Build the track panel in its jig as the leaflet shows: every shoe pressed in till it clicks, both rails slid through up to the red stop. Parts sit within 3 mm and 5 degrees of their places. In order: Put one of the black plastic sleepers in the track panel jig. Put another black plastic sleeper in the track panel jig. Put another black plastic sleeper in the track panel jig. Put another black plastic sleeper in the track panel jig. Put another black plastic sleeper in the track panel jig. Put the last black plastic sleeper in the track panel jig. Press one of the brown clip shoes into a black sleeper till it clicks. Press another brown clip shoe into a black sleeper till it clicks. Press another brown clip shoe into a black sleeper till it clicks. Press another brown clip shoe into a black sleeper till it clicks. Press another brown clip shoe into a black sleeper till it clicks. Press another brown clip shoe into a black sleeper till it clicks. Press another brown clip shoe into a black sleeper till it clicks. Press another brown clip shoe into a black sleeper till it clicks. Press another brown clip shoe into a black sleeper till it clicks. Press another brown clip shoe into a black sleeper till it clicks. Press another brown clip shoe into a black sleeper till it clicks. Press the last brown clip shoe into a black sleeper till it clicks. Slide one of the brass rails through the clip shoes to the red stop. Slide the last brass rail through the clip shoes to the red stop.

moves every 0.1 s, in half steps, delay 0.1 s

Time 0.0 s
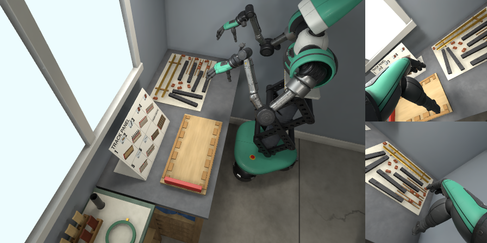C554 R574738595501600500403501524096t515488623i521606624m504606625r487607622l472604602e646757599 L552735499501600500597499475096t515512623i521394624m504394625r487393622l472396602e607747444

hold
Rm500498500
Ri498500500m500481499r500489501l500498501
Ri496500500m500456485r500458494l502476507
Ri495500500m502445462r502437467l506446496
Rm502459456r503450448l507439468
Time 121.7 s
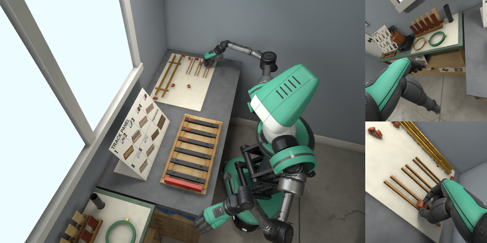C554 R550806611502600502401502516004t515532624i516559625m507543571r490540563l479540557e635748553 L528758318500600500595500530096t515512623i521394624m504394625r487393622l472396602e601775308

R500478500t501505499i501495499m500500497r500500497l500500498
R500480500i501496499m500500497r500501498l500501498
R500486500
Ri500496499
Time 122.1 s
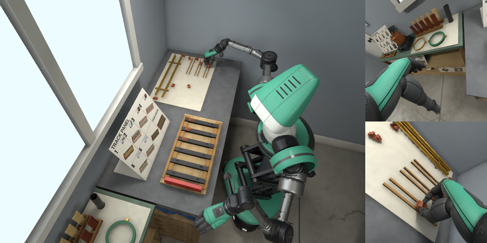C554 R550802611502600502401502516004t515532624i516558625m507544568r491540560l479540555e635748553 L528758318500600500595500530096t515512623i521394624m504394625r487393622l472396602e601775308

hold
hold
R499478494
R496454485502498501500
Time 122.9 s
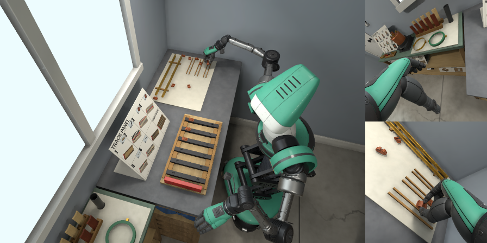C554 R548791603501600503401501512004t516532624i516559626m507544567r491541560l479541554e638744551 L528758318500600500595500530096t515512623i521394624m504394625r487393622l472396602e601775308

R463498363501468503500t501507498i501493498m500501499r499501499l500500499
R462500360499468504500t501508498i501492498m500501498r499501498l500501498
R464500362498468503500t501509497i501492497m500501498
R464500362498466503500t501510497i501490497m500500498r500501498l500501498
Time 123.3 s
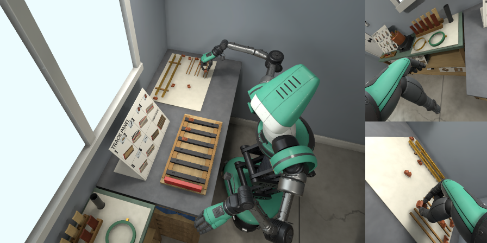C554 R541789578499600504400499492004t516533624i516558626m507544566r490542559l478541553e643744549 L528758318500600500595500530096t515512623i521394624m504394625r487393622l472396602e601775308

R462500360498466503500t501511497m500500498r500501498
R462500360498468503500t501510497i502490497
R463500363498468503500
R463500363498468503500
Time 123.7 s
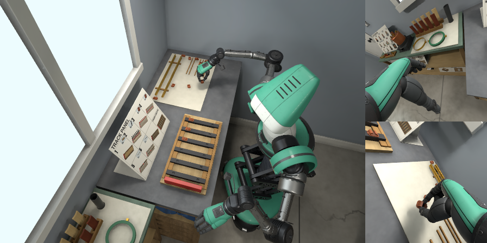C554 R533789550496600503405497470003t516533624i516558626m507545563r490543556l478542551e640744550 L528758318500600500595500530096t515512623i521394624m504394625r487393622l472396602e601775308

R463500363498468503500t501509498i501491497e446514519
R463500363498468503500t501508498i501492497
R463500363497468505500t501506498i501494497
R464500364496468502500t501504499i500497499m500500501
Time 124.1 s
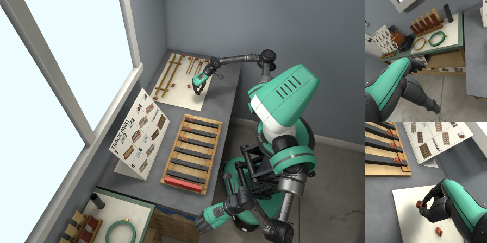C554 R525789522493600501414495450003t516533624i516557626m507545563r490543556l478542551e630746554 L528758318500600500595500530096t515512623i521394624m504394625r487393622l472396602e601775308

R464498364496468502500i500496499m500500502r500500501l501499501
R463498363498468503500i500496499r500499502l501499502
R464498362497468505500m500500502
R464500362495468504500t501506498i501494498
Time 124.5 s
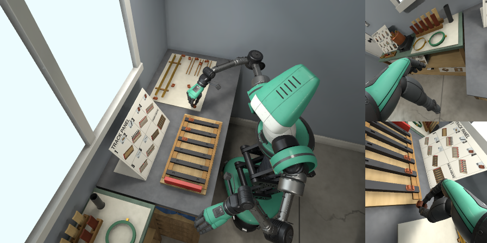C554 R517789495492600498427493432004t516533624i516558626m507545564r490542557l479541552e610749556 L528758318500600500595500530096t515512623i521394624m504394625r487393622l472396602e601775308

R464500364496468502500t501507498i501493498m499500500
R461498365498468503500t500508497i501492497m500500499r500501499l500501499e373530455
R461498365497470505500t500509497i501491497m500500498r500501498l500501498
R463498363497470505500t501510497i502490497
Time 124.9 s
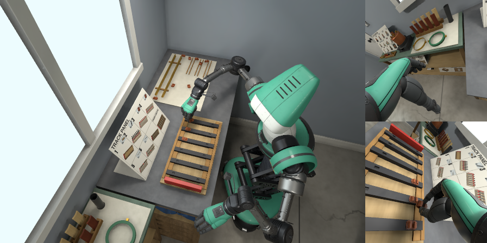C554 R510790467492599494445490417003t516533624i516558625m506545565r490542558l479541553e584756550 L528758318500600500595500530096t515512623i521394624m504394625r487393622l472396602e601775308

R464500364496468502500
R464502369496470502500m500500499
R467518388496476502500r500501499e424514419
R475536413498484503500
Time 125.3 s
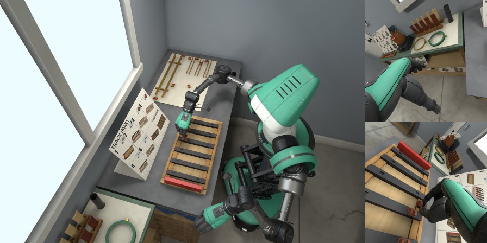C554 R502790439492599490464488408003t516533624i516557625m507545563r490543557l478542551e561761534 L528758318500600500595500530096t515512623i521394624m504394625r487393622l472396602e601775308

R486540447498492503500
R492534473
R495520494
hold
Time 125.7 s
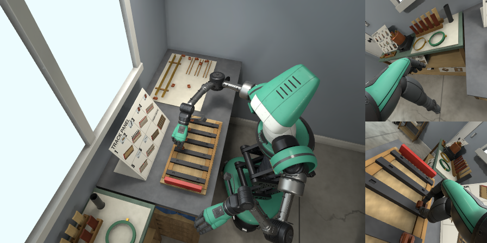C554 R499797426492599488471487405003t516533624i517557625m507545563r490543556l478542551e554764524 L528758318500600500595500530096t515512623i521394624m504394625r487393622l472396602e601775308

hold
hold
R503508502501500503500
R503516502501500506500
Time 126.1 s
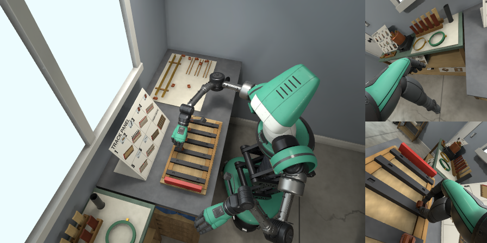C554 R498798426491599488471486405003t516533624i517557625m507545563r490543556l478542551e554764524 L528758318500600500595500530096t515512623i521394624m504394625r487393622l472396602e601775308

R503518502
R502512501501502503500
R505506503
R507502505501500498500
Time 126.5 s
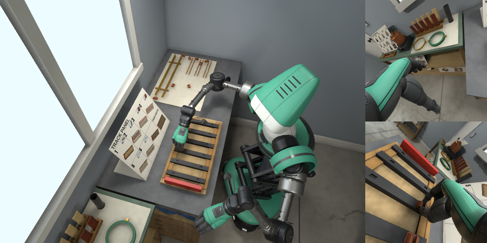C554 R499801426489599489471486405003t516533624i517557625m507545563r490543556l478542551e555766525 L528758318500600500595500530096t515512623i521394624m504394625r487393622l472396602e601775308

R501502503507500490500
R497504498512500482500
R495508494514500483500
R496510495
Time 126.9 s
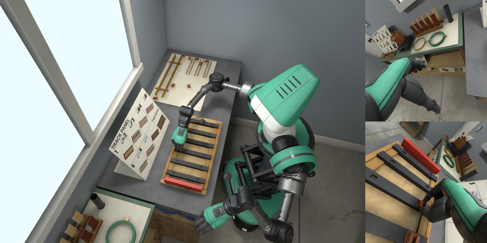C554 R499801427496600494470493405002t516534624i516558626m507545563r490543556l478542551e553765523 L528758318500600500595500530096t515512623i521394624m504394625r487393622l472396602e601775308

R498512499504500498500
R497514501
R497516501
R499518502
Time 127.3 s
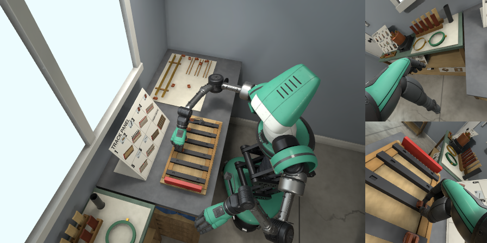C554 R499802426498600496470496405003t516533624i517557625m507545563r490543556l478542551e551765520 L529758318500600500595500530096t515512623i521394624m504394625r487393622l472396602e601775309

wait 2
R499512502t501505499i500496499
R499506502t500499500i500499500
R499504502i500501500
R499502502t500498500i500502500
R501500503t500498500i500503500
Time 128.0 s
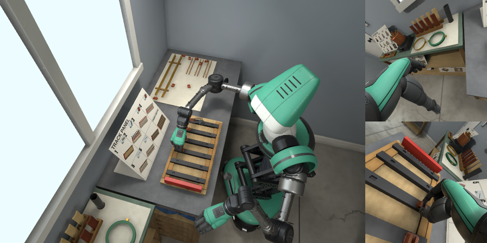C554 R499802426498600496470496405004t516532624i516557625m507545563r490543556l478542551e551765520 L529758318500600500595500530096t515512623i521394624m504394625r487393622l472396602e601775308

R499496502t500497500i500503500
R499488502t500492500i499510500m500500503r500498503l500498502
R502476501t500494501i499511500m500500505r500499503l501497503
R503462507t500497501i499507500m500497506r500498506l500498505
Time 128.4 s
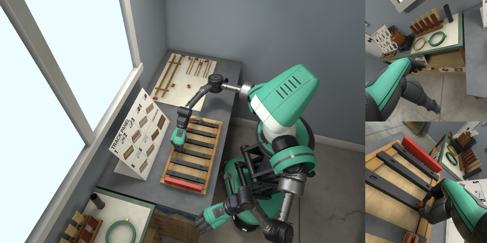C554 R498801426499600497470496405010t516528624i516562625m507545564r490543557l478541551e551764520 L528758318500600500595500530096t515512623i521394624m504394625r487393622l472396602e601775308

R505452518500502500500i499501500m500499507r500500504e504476512
R509452547500510500500m499500506r500499503l500500503e520474538
R515458581502520501500r500500502e542476563
R522474614503528499500t499500500r500500502l501500502e568484585
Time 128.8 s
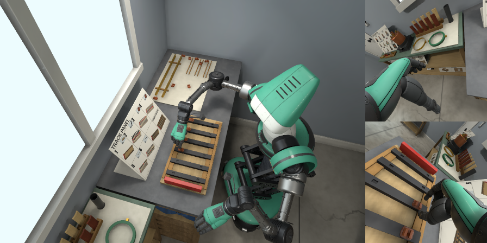C554 R499793430498600497468496405016t516525625i515569625m507543572r490541562l478539556e553760523 L528758318500600500595500530096t515512623i521394624m504394625r487393622l472396602e601775308

R525488633501534498500m500500501r500500502e587486593
R529502643501538498500r500500502l500500502e601488590
R527502644501538498500
R526500643503538499500r500499501l500500501
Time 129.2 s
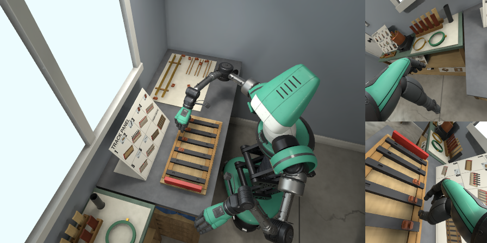C554 R504789456497600498447497415016t515525625i515569625m506543574r490541565l479539558e569757541 L529758318500600500595500530096t515512623i521394624m504394625r487393622l472396602e601775309

R527500642502538497500r500499501
R527500642502538497500
R526500643501538498500
R527502644503538499500
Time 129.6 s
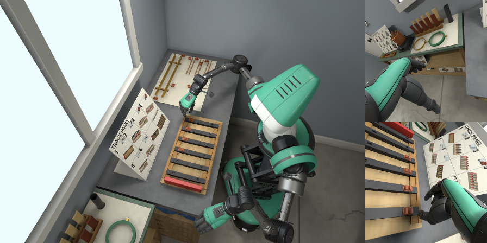C554 R510789484498600499427498432016t515525625i515569625m506543574r490540566l479539559e593753553 L528758318500600501595500530096t515512623i521394624m504394625r487393622l472396602e601775308

R529502643502538497500e603482512
R527500642502538497500e591490504
R524498642501538498500
R526500643501538498500
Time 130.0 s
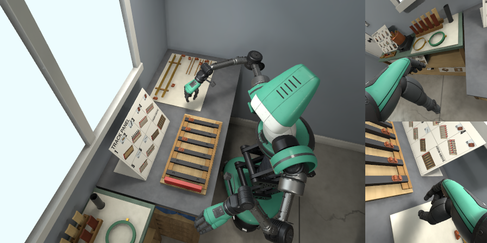C554 R515789513499600501411499454016t515525625i515569625m506543574r490540566l479539559e614749556 L529758318500600501595500530096t515512623i521394624m504394625r487393622l472396602e601775308

R527500642502538497500
R527500642502538497500
R527500642503538499500
R527500642503538499500e532498493
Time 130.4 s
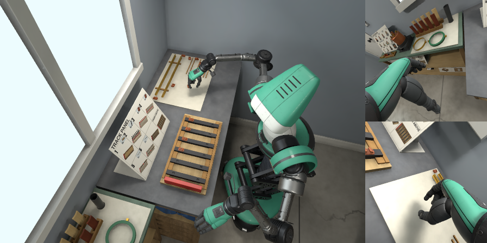C554 R521789542500600501402501479016t515525625i515569625m506543574r490540566l479539559e627747554 L529758318500600500595500530096t515512623i521394624m504394625r487393622l472396602e601775308

R527500642501538498500
R525498641501538498500
R527500642501538498500
R527500642501538498500
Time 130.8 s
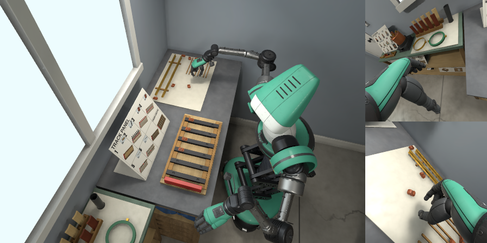C554 R526789570501600502400501506016t515525625i515569625m506543574r490540566l479539559e632746553 L528758318500600500595500530096t515512623i521394624m504394625r487393622l472396602e601775308

R525500641501538498500
R524500642502538497500
R524502639502538497500e461510507
R520510623503532499500
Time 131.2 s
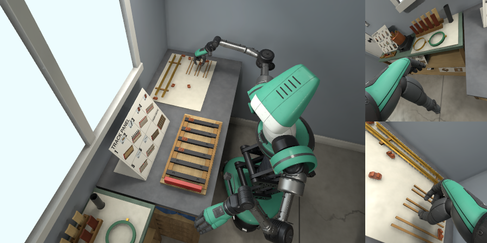C554 R532789599503600501405503532016t515525625i515569625m506543574r490540566l479539559e628745554 L528758318500600500595500530096t515512623i521394624m504394625r487393622l472396602e601775308

R517520599503524499500
R511528566503514499500
R504528534
R499518512502502501500
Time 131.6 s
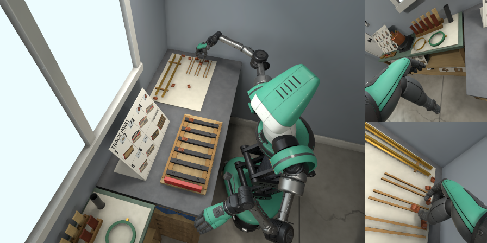C554 R536793620504600501412504548016t515525625i515569625m506543574r490540566l479539559e620748555 L528758318500600500595500530096t515512623i521394624m504394625r487393622l472396602e601775308

hold
hold
R498498499
hold
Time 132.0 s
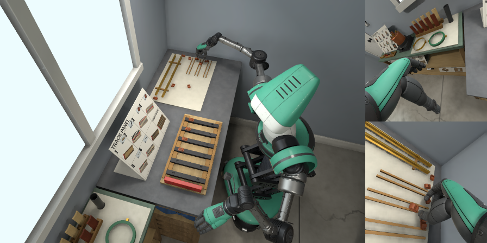C554 R536795621504600501413503549016t515525625i515569625m506543574r490540566l479539559e619748556 L528758318500600500595500530096t515512623i521394624m504394625r487393622l472396602e601775308

hold
R500514500500498500500
R499530497
R499540497500498500500
R499538497500498500500
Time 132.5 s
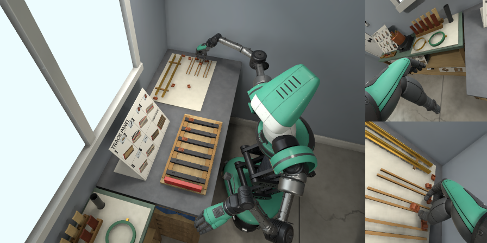C554 R536798621504600501412503548016t515525625i515569625m506543574r490540566l479539559e619748556 L528758318500600500595500530096t515512623i521394624m504394625r487393622l472396602e601775308

R501534498
R500528500500498500500
R502520501
R500512500
